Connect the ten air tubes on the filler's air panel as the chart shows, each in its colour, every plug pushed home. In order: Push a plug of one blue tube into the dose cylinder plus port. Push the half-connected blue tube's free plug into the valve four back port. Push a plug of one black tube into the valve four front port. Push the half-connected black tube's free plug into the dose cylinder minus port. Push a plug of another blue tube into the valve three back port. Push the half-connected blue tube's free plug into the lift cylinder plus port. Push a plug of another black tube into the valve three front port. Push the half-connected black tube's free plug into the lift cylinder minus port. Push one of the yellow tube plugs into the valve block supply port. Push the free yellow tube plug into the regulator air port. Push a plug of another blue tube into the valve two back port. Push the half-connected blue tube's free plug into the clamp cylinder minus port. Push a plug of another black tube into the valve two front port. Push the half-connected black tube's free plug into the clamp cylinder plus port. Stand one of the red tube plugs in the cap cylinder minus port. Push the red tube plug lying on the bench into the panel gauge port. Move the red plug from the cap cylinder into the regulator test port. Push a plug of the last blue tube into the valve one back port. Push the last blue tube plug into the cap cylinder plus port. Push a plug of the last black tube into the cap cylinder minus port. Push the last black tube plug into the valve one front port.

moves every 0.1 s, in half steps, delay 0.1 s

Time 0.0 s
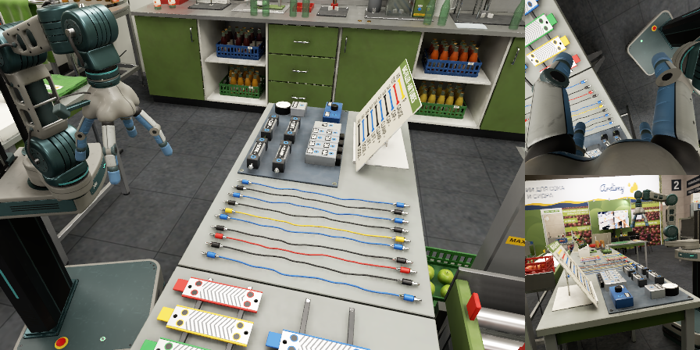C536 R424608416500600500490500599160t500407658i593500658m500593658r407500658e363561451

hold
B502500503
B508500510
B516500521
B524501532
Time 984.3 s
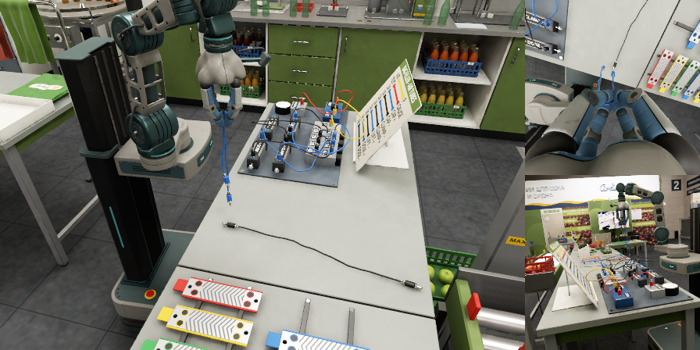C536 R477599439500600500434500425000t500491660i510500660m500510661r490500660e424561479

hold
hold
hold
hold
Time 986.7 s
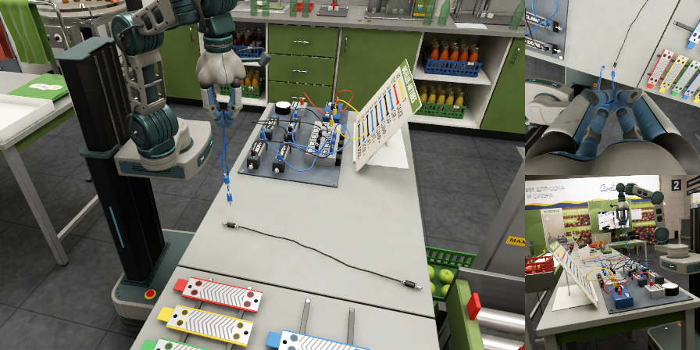C536 R477599439500600500434500425000t500491660i510500660m500510661r490500660e424561479

hold
hold
hold
hold
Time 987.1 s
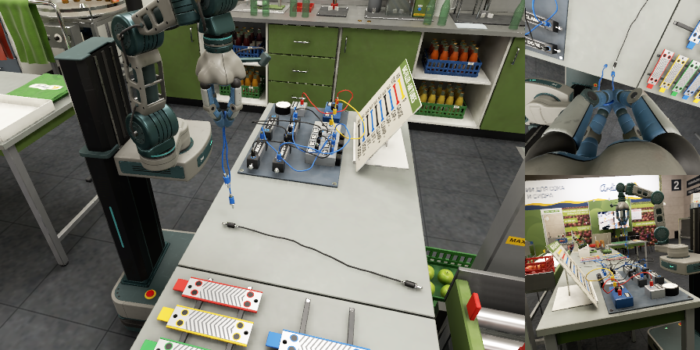C536 R477599439500600500434500425000t500491660i510500660m500510661r490500660e424561479

hold
hold
hold
hold
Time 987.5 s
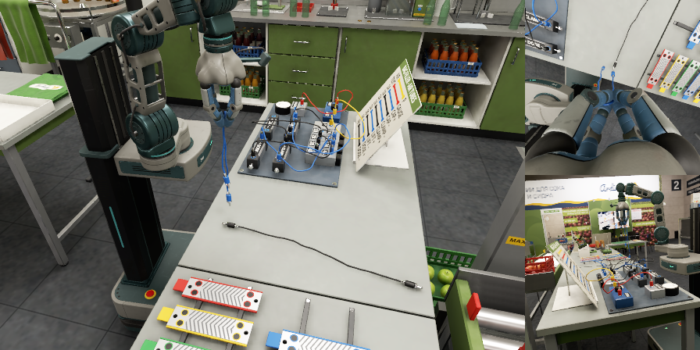C536 R477599439500600500434500425000t500491660i510500660m500510661r490500660e424561479

hold
hold
hold
hold
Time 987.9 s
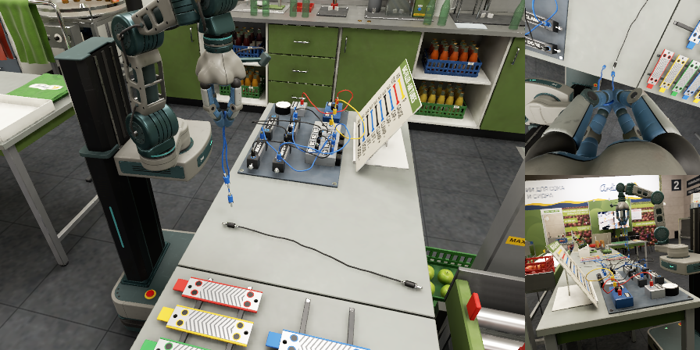C536 R477599439500600500434500425000t500491660i510500660m500510661r490500660e424561479

hold
hold
hold
hold
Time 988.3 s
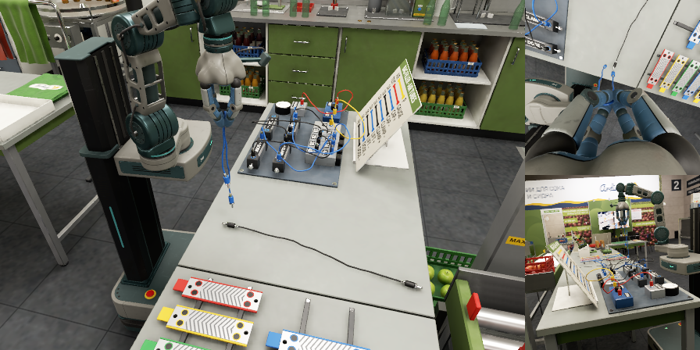C536 R477599439500600500434500425000t500491660i510500660m500510661r490500660e424561479

hold
hold
hold
hold
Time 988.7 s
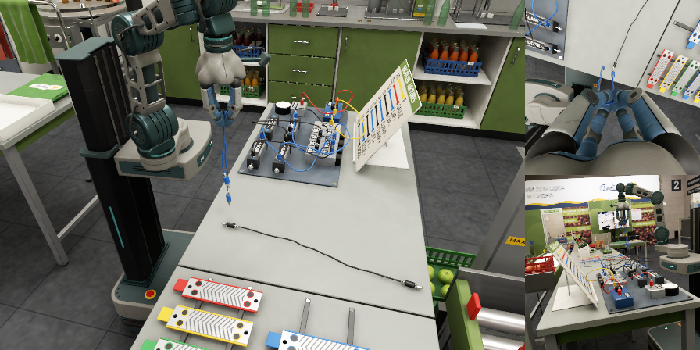C536 R477599439500600500434500425000t500491660i510500660m500510661r490500660e424561479

hold
hold
hold
hold
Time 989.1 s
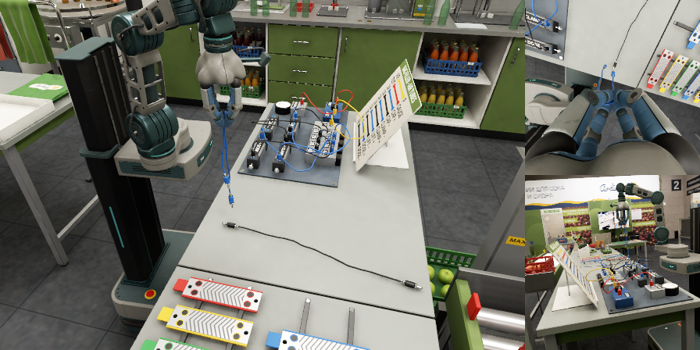C536 R477599439500600500434500425000t500491660i510500660m500510661r490500660e424561479

hold
hold
hold
hold
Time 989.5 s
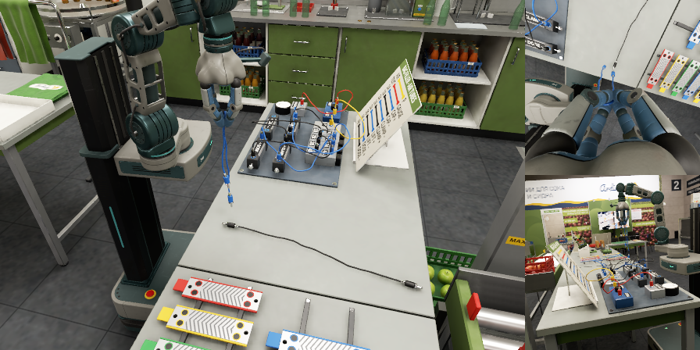C536 R477599439500600500434500425000t500491660i510500660m500510661r490500660e424561479

hold
hold
hold
hold
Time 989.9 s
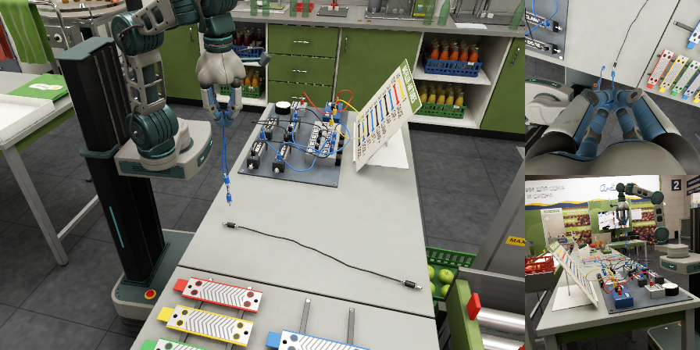C536 R477599439500600500434500425000t500491660i510500660m500510661r490500660e424561479

hold
hold
hold
hold
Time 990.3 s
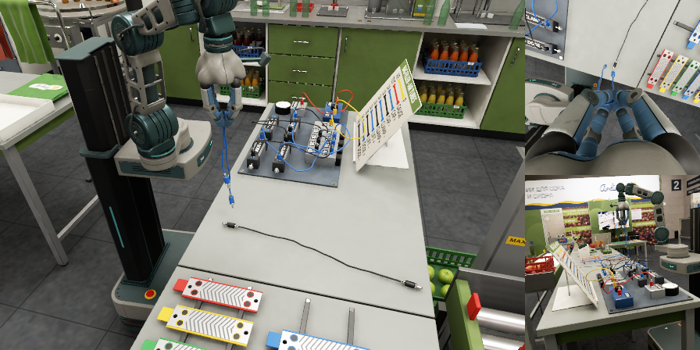C536 R477599439500600500434500425000t500491660i510500660m500510661r490500660e424561479

hold
hold
hold
hold
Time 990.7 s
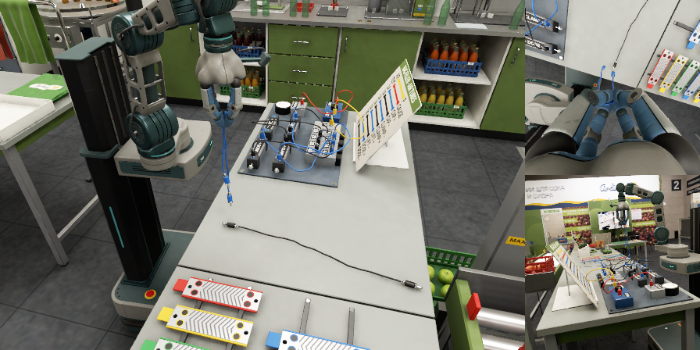C536 R477599439500600500434500425000t500491660i510500660m500510661r490500660e424561479

hold
hold
hold
hold
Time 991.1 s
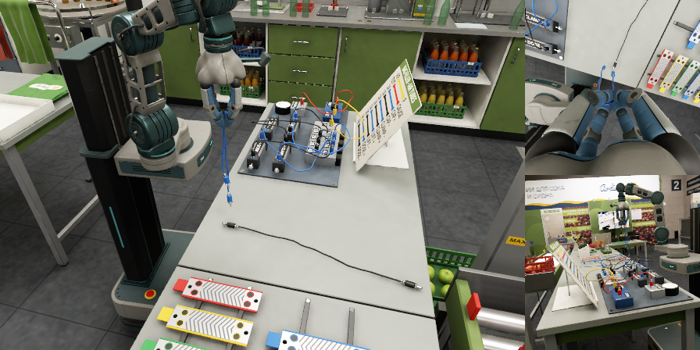C536 R477599439500600500434500425000t500491660i510500660m500510661r490500660e424561479

hold
hold
hold
hold
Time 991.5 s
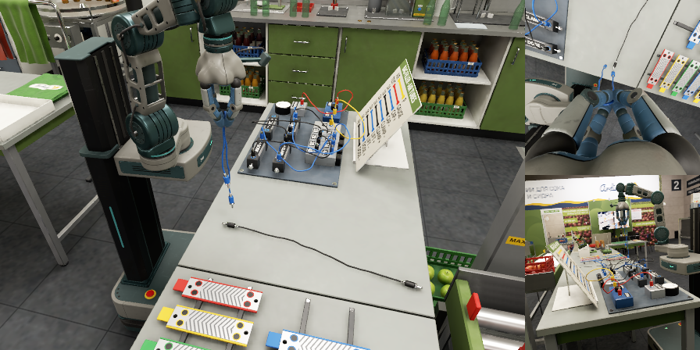C536 R477599439500600500434500425000t500491660i510500660m500510661r490500660e424561479

R512496497495500494500
R524494496489500485500
R536494493484500479500
R542494492482500475500
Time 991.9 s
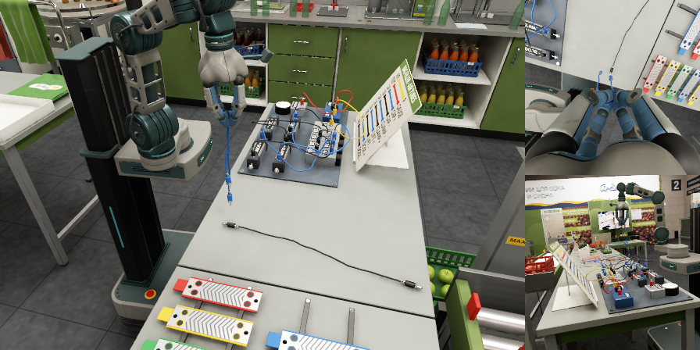C536 R482598438510599493434501425000t500491660i510500660m500510661r490500660e422561481

R549492491482500473500
R551492492482500473500
R556492493482500473500
R561494495482500473500e519508557
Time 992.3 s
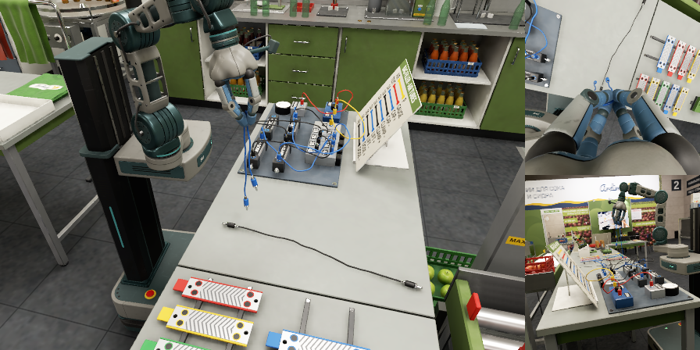C536 R494597436528594480435504424000t500491660i510500660m500510661r490500660e420561488

R565496493481500471500
R569498493481498471500
R571500492481494476500
R574500494481492478500
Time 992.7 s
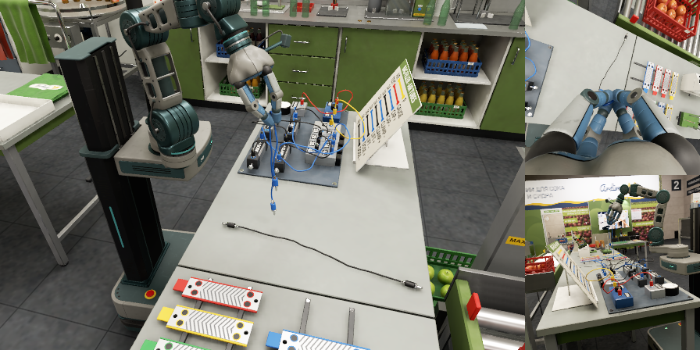C536 R509596434546583469437506422000t500491660i510500660m500510661r490500660e424563496

R575502497480486480500
R572504499479482483500
R569504502478478486500
R570504504477478488500
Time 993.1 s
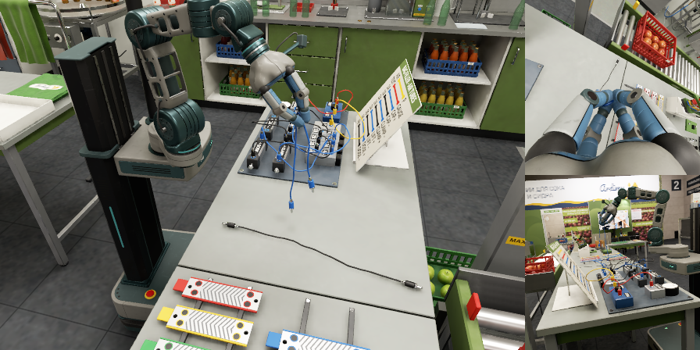C536 R525597434560572465448502415000t500491660i510500660m500510661r490500660e427563496

R571504501478478490500
R572506501476476491500
R574506500477476493500
R577506501478476495500
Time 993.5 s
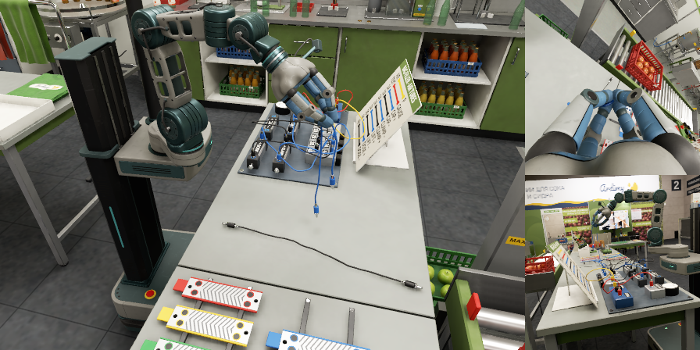C536 R541597435570562465463491408000t500491660i510500660m500510661r489500661e433562494

R576508499477476497500
R575510497475478498500
R574512498475478498500
R574512498475478498500
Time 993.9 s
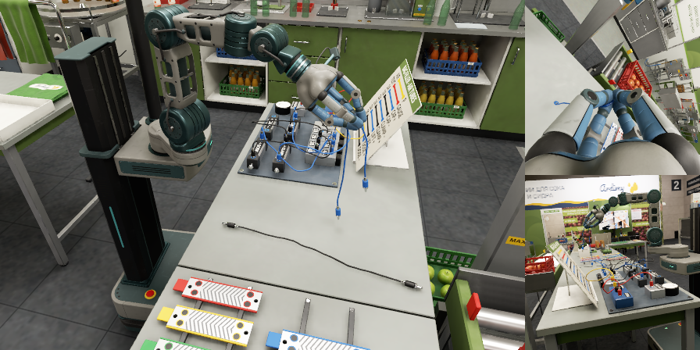C536 R557599435577555468478475406000t500491660i510500660m500510661r489500661e444561489

R571514497475478498500
R570516495476478500500
R568520496474478501500
R561524495474480501500
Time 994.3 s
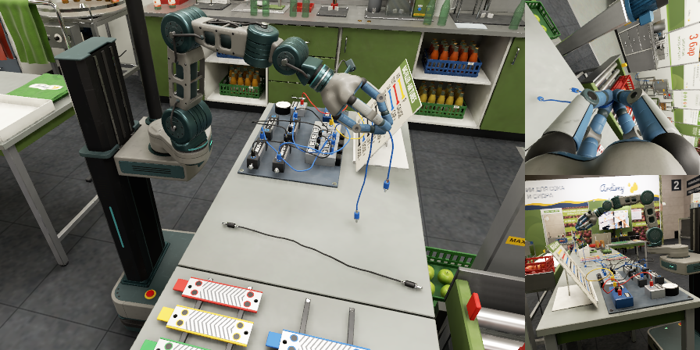C536 R573602434582550471493458409000t500491660i510500660m500510661r489500661e455562485

R522530495481486506500
R476536491488494512500
R444532488494500516500
R433528486497504519500
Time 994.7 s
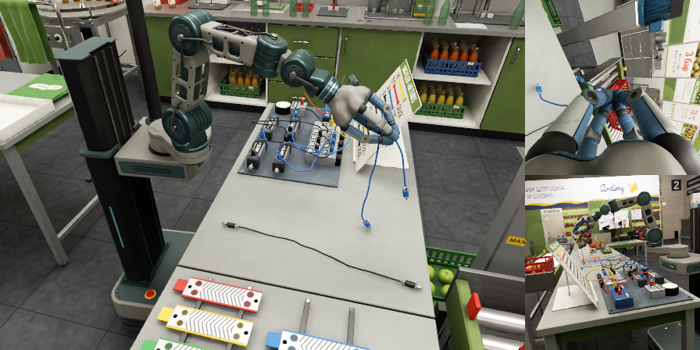C536 R570609432580553471502449414000t500491660i510500660m500510661r489500661e455562484

R430526485501504522500
R428526486501504522500
R431528487501504522500
R433532486503504521500
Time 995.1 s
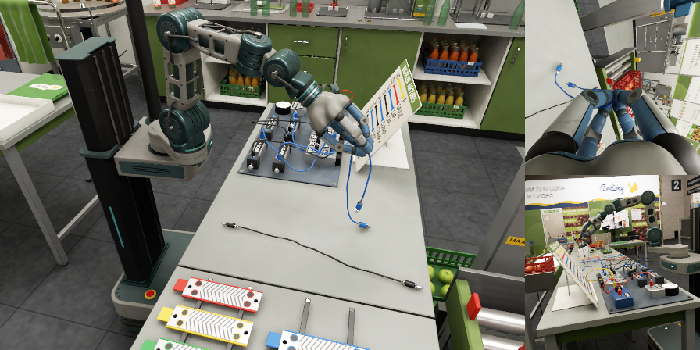C536 R555615429570564468507449414000t500491660i510500660m500510661r489500661e448561486

R434536485505504522500
R434538485507504521500e480500494
R438540488507504521500e482500493
R439540490507504521500e487500495
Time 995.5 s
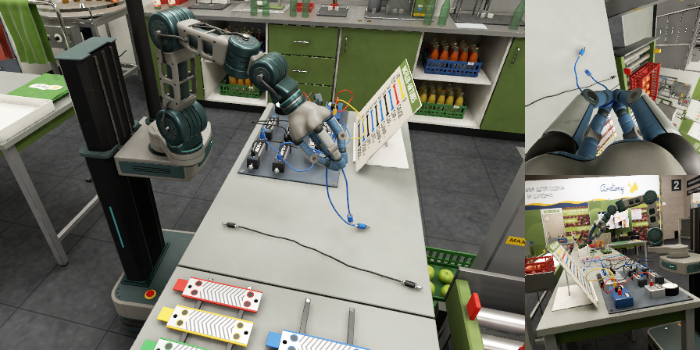C536 R541624426559575469512454412000t500491660i510500660m500510661r489500661e443561485

R439542492510504522500
R440544498510504522500
R443546510512502521500
R448544525512498521500
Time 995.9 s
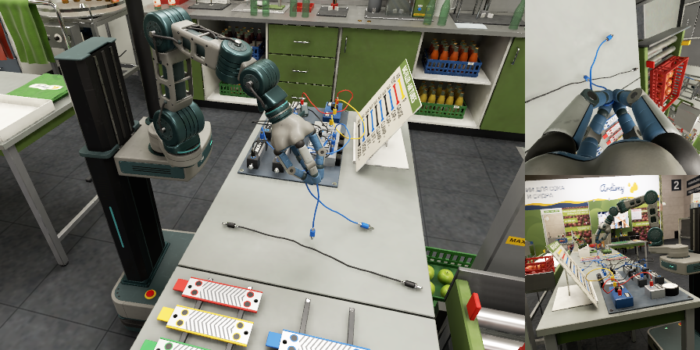C536 R528634426546585474516463409000t500491660i510500660m500510661r489500661e441561485

R456540539512496521500
R464538551511494519500
R471538559511492519500
R472540561511492519500
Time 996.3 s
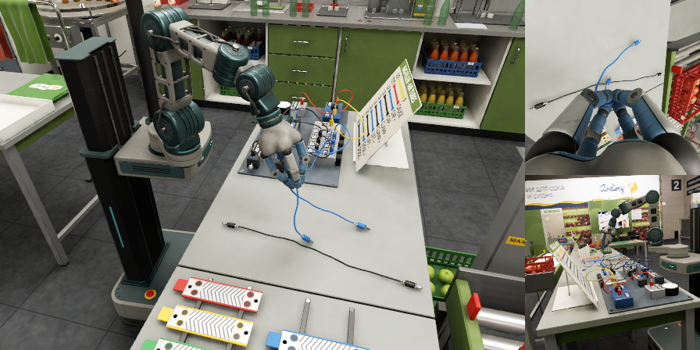C536 R519642436534592482525473407000t500491660i510500660m500510661r489500661e439561487

R473542558511494519500
R472544554510496517500
R473548552510496517500
R473550552509496516500
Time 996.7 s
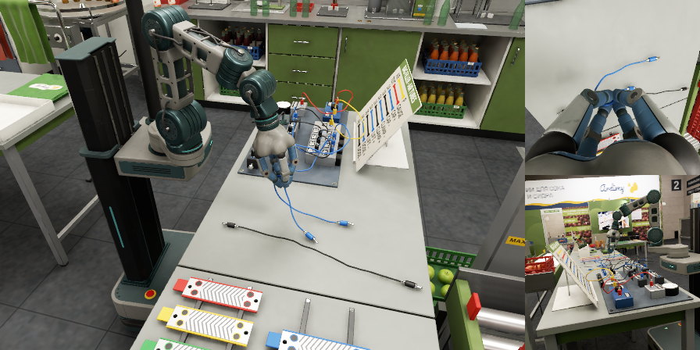C536 R512652448522597490532483407000t500491660i510500660m500510661r489500661e440561488

R474552549509498516500
R475554546507498516500
R477558543507496516500
R479560542507496516500
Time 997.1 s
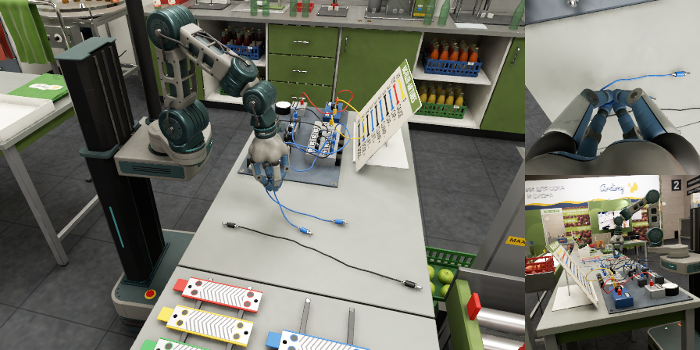C536 R506664459511599495535492407000t500491660i510500660m500510661r489500661e444561488

R479558538506496515500
R482556532505496511500
R486546524504496509500
R489534516503498507500
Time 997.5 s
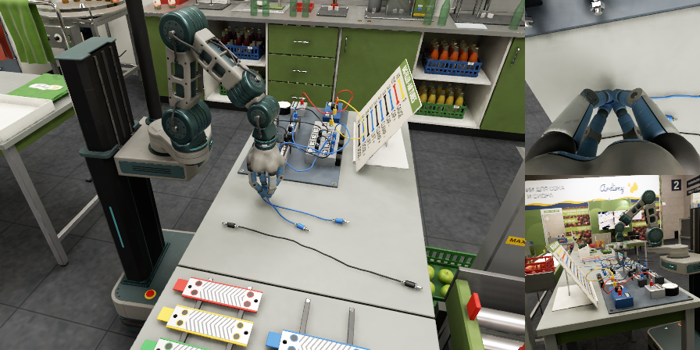C536 R502676465501600499538499408000t500491660i510500660m500510661r489500661e452562487

R495518509
R499506503
hold
hold
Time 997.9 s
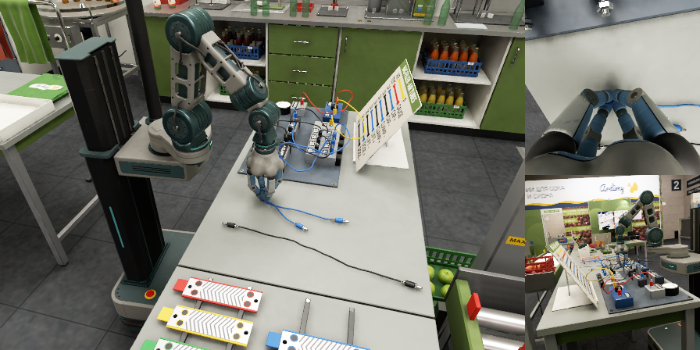C536 R501678467500600500538500408000t500491660i510500660m500510661r489500661e454562486

hold
Rt500518490i477500485r526500484
Rt500509493i486500490m500484489r516500489
Rt500491499i506500497m500504495r496500495
Rt500485498i518500498m500518497r481500499
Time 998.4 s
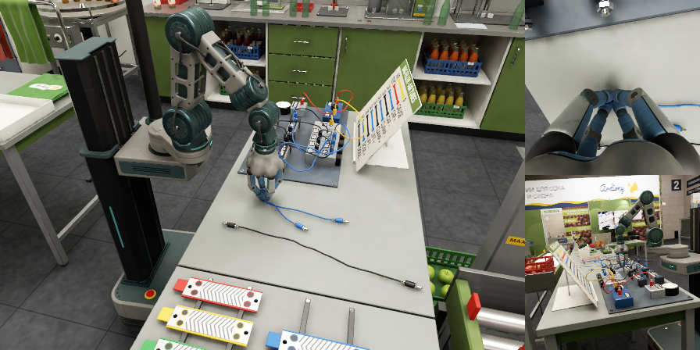C536 R501678466500600500538500408000t500491659i511500659m500510660r489500660e454562486

Rt500482500i519500499m500519498r480500499
Rt500485499m500521499r484500499
Rt500492499i507500500r492500499
Rm500504500r498500499
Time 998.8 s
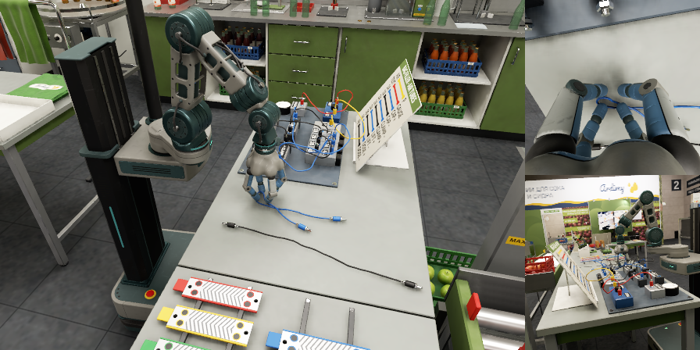C536 R501678467500600500538500408038t500472658i528500658m500529657r471500658e454562486

Rm500499501
R500492500
R500482500
R500470500e473498503
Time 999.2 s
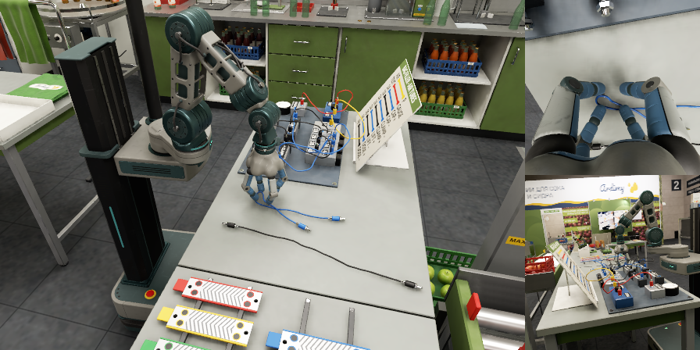C536 R501677467500600500538500408041t500470657i530500658m500530658r470500657e453562487

R500462500
R499474498
R500492500
hold
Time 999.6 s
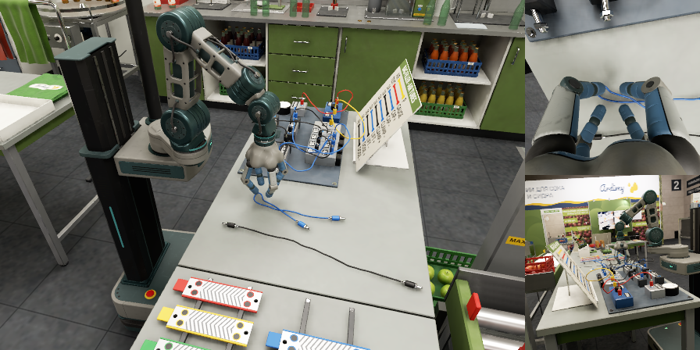C536 R501671466500600500538500408041t500470657i530500658m500530658r470500657e449561488

hold
R507480497498500496500i499500500m500499500
R515458494497498493500t500503499i494500498m500494498r505500498
R518450492496500491500t500503500i498500500m500497500r503500500
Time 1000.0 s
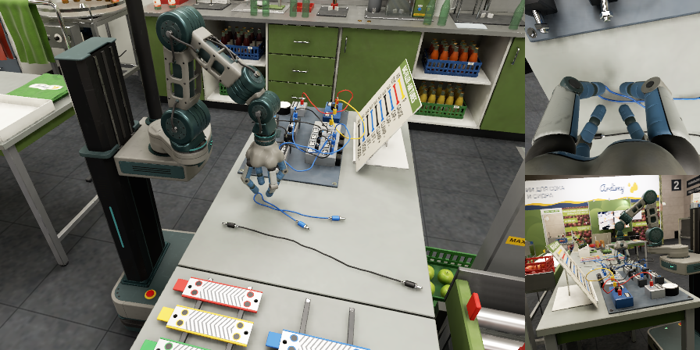C536 R503668466502600499539498408040t500470657i529500658m500530658r470500657e446561489

R518452492496500491500t500504499i493500498m500493498r506500498
R518456492497500493500t500501501i501500501m500501501r500500501
R515464494497500493500t500503499i494500498m500494498r505500499
R507480497t500499501i503500501m500503501r499500501
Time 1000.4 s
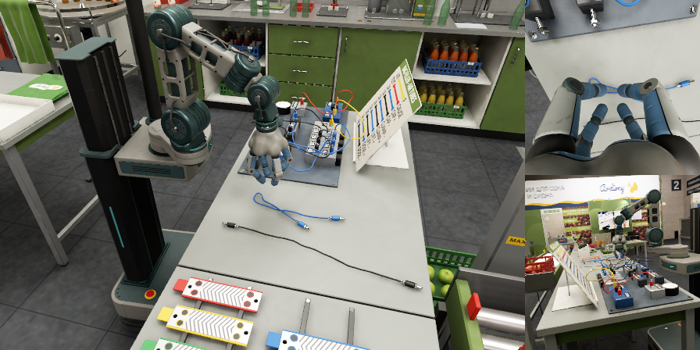C536 R506658464508600496538494408032t500474657i525500657m500525657r474500656e441561491

Rr499500501
hold
hold
hold
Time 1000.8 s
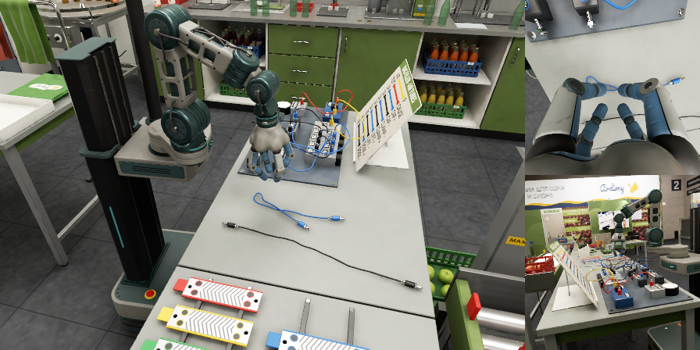C536 R507657464510599496538493408035t500473657i527500657m500527657r474500657e440561491

R514496492496496491500
R528494483492492482500
R535492476491490475500
R542492472491488469500
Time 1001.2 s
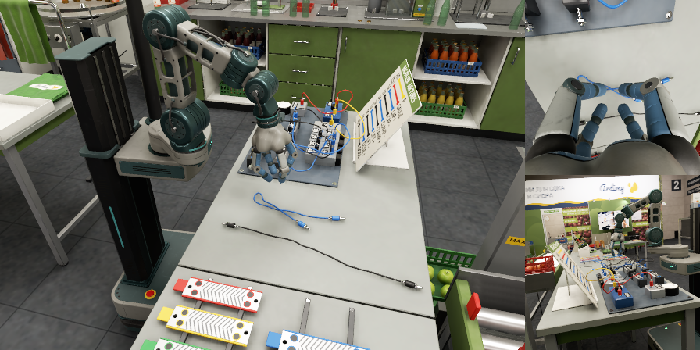C536 R512656461521598492541484410035t500473657i527500657m500527657r473500657e439561491

R547492468490488467500
R548494465490488467500
R548498461489486465500
R549500458491486465500
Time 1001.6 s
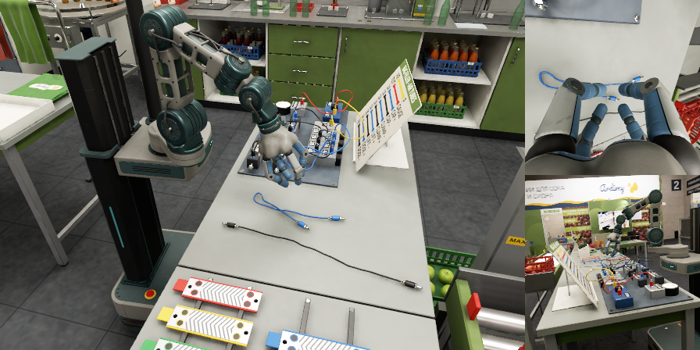C536 R524655454544589489544468416035t500473657i527500657m500527657r473500657e438561489

R550502456494486466500
R554504454494486466500
R555510451494486466500
R554512450495486465500
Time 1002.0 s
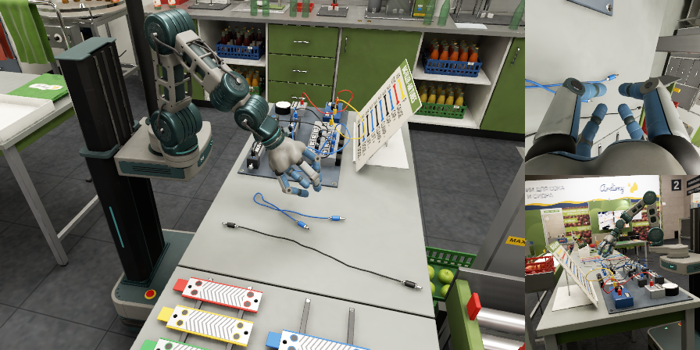C536 R536655444565575491543453423035t500473657i527500657m500527657r473500657e445562479

R548516450496488467500
R540516452496490471500
R533514461497492477500
R525510472499492483500
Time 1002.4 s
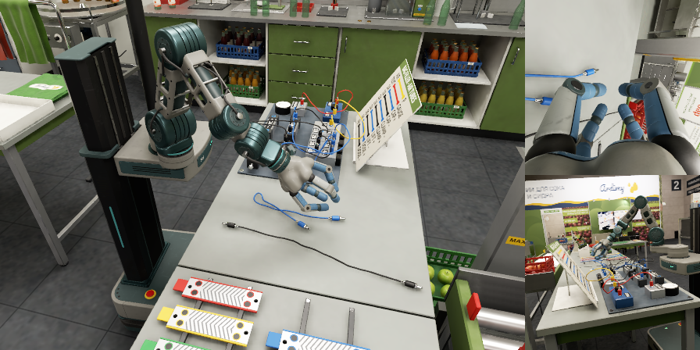C536 R545658435579561495539444427035t500473657i527500657m500527657r473500657e453568464

R513506485
R504502494
hold
hold
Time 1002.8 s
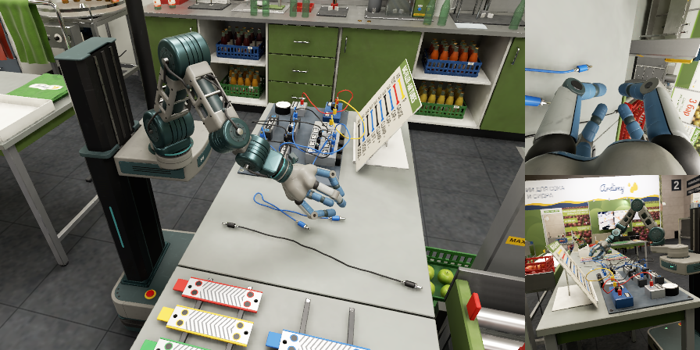C536 R547659433582558497538442428035t500473657i527500657m500527657r473500657e454570460

R481506506500512500500
R461512511500522500500
R450514516500530500500
R449518514500536500500
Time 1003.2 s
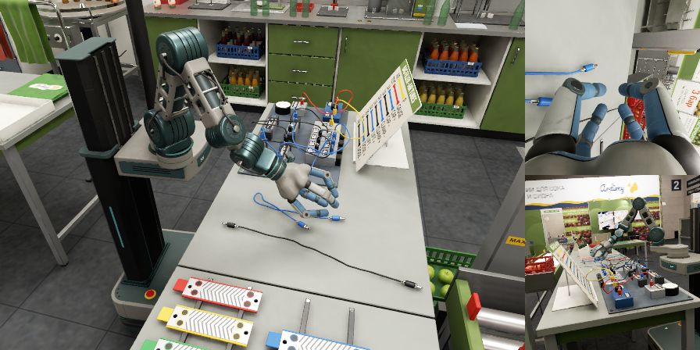C536 R540661434581557486527442423035t500473657i527500657m500527657r473500657e452567466

R456520513500538500500e499484547
R462522513501536502500e503490542
R468520508501536502500e508496538
R476518506501536502500e518504536
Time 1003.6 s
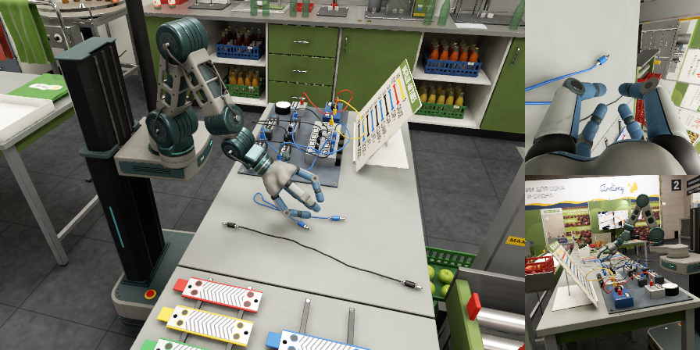C536 R531666436573558463504443418035t500473657i527500657m500527657r473500657e452565474

R483516505498536501500e535510539
R488518503498536501500e554518542
R493526503497526499500e562524531
R494538501497514499500e557532516
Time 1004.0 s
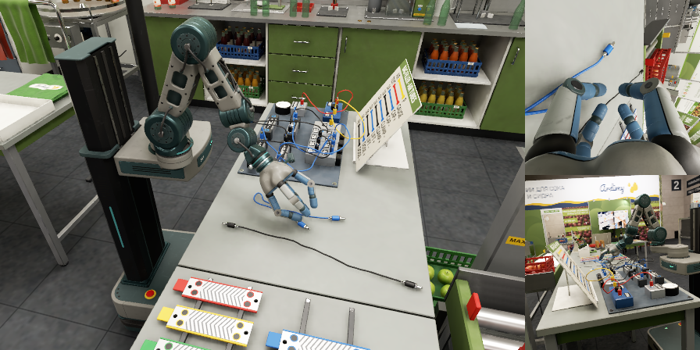C536 R528670436564558450488443419035t500473657i527500657m500527657r473500657e461568481

R495540498
R500534500t500503500i497500500m500497500r502500500
R501524502500502500500t500503499i496500499m500495499r504500499e523520503
R500518500t500502500i498500500m500498500r502500500e514518502
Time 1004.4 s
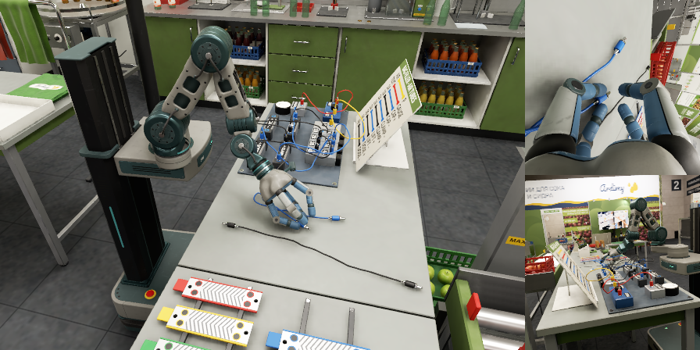C536 R528677436563557448486442420031t500475657i525500657m500525657r475500657e469574482

R497516499t500503499i495500498m500495498r505500498e507516501
R497518499t500506498i490500496m500490496r509500497e508514499
R499518498t500508497i484500493m500484493r513500494e508512499
R497516497t500508497i485500493m500485493r514500494e510508498
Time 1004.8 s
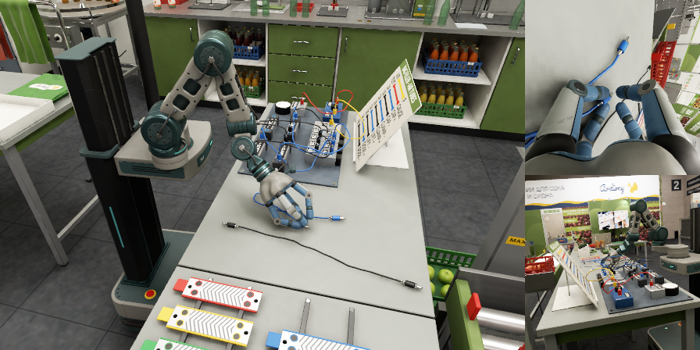C536 R528678436563557447485442420017t500480655i517500654m500516654r481500655e469575482

R499506498t500508497i489500495e493502499
R499484498r514500493e463486497
R498470496t500509496m500495498e455480496
R497474499t500508497i497500499m500496499r513500494
